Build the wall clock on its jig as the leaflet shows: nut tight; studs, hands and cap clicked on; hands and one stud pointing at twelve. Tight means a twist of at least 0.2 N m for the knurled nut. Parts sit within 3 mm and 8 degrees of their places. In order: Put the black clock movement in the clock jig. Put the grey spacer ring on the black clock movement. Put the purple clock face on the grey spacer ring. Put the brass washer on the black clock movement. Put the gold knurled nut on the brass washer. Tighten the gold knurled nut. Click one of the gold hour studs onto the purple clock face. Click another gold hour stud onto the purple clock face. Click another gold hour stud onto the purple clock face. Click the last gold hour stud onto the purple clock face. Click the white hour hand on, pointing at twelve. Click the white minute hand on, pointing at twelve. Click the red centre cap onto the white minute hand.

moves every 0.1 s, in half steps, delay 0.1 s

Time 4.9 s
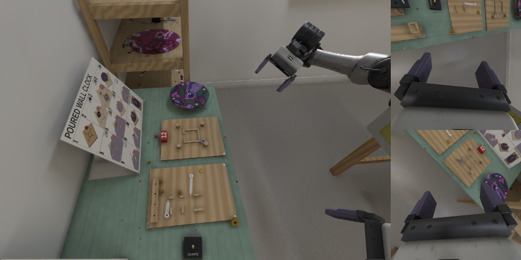C552 R569602387438567460424461552094e639616460 L566598261453581535528476593094e620602182

hold
B503500506
B509500519
B515500531
B517500533
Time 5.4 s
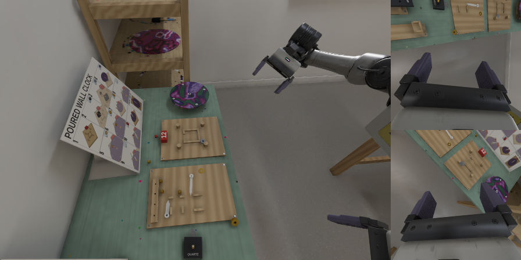C552 R563602381440567457421461548094e628616457 L566598255452581533524476594094e624602179

B511499521
hold
hold
hold
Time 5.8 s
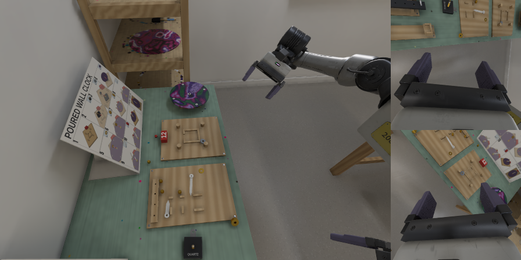C552 R558602377442568455420461545094e620616455 L565598251451581531520475595094e626602177

hold
hold
hold
hold
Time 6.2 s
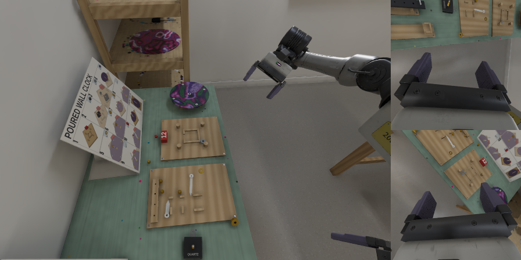C552 R558602377442567455420461545094e621616455 L565598251451581531520476595094e626602177

hold
hold
R498502496500500500480
R490508482498506499500
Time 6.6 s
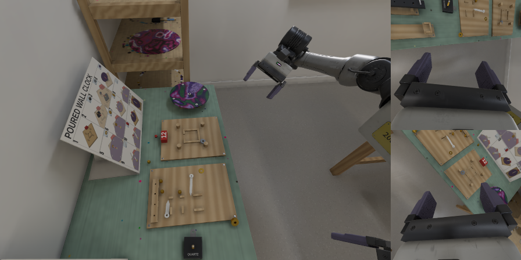C552 R557602376442567455420461545094e620616455 L565598251451581531520476595094e626602177

R479516462498512496500
R464524439497516493500
R454532421495522492500
R449538406492526493500
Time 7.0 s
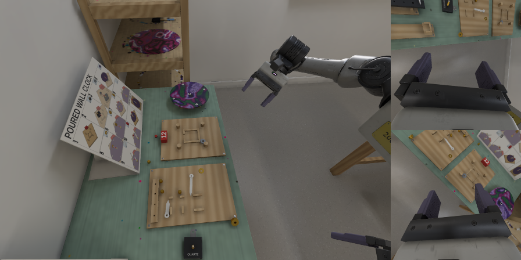C552 R550607364439569460424466556074e605622444 L565598251451581531520476595094e626602177

R447540398492528493500
R443542396492528493500
R443542396492528493500
R443542396492528493500
